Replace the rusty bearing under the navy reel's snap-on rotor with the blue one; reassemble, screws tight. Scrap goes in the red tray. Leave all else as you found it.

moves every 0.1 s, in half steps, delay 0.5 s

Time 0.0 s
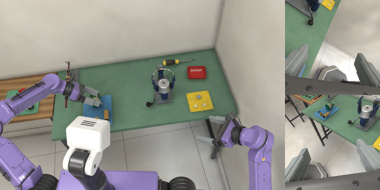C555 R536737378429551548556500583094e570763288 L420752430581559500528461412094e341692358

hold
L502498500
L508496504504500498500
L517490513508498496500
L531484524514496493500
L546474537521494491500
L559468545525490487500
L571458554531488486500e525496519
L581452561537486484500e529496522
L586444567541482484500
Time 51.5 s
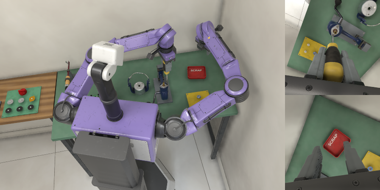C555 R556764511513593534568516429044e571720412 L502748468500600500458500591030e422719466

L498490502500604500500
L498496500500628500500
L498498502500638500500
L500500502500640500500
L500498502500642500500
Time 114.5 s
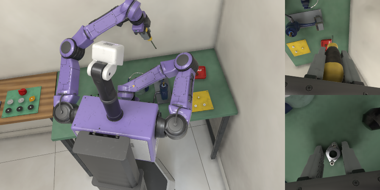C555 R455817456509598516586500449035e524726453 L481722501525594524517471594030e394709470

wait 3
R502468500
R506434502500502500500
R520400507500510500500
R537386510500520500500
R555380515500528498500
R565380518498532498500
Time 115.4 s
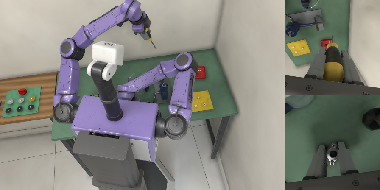C555 R455817456510598516586500449025e525726453 L481722501525594524517471594030e394709470

R571382520498536498500
R575386520498536500500
R583392523500538500500
R593402525500538498500
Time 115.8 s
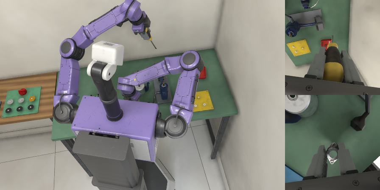C555 R460799458510598515581501441025e533717447 L481722501525594524516471594030e394709470

R604422530500540498500
R614446535500540498500
R618478537500538498500
R612504535500532498500
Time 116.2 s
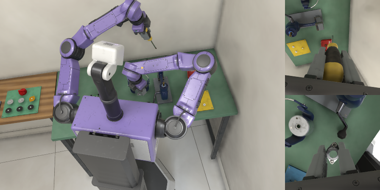C555 R472780461513598512568500426025e545709436 L481722501525594524516471594030e394709470

R579534523498522498500
R543552513
R514560505
R504554502
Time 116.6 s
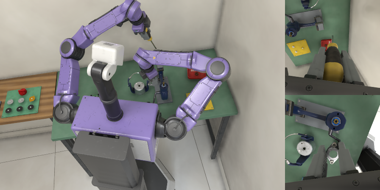C555 R490769466516598510549501413025e556707424 L481722501525594524516471594030e394709470

R500536500
hold
hold
hold
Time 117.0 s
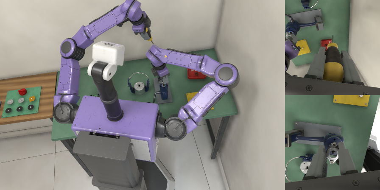C555 R500776469517598507541499409025e561711422 L481722501525594524517471594030e394709470

hold
R500504500
R500510500502500500500
R500518498
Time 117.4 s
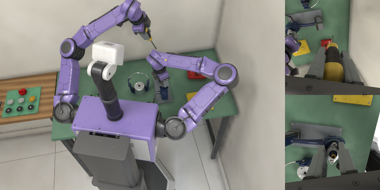C555 R500781469517598507541499409025e562713423 L481722501525594524517471594030e394709470

R498518498
R498514500
hold
hold
R500502500
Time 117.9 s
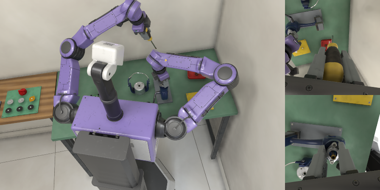C555 R500782469517598508541500409025e562714423 L481722501525594524517471594030e394709470

hold
hold
R500500500
hold
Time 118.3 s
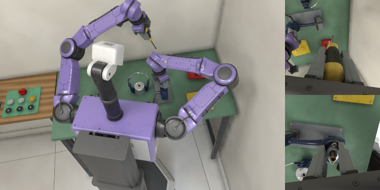C555 R500783469517598508541500409025e562714424 L481722501525594524517471594030e394709470

hold
hold
R500500500500500500513
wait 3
R500488500
R500462500
R508434504
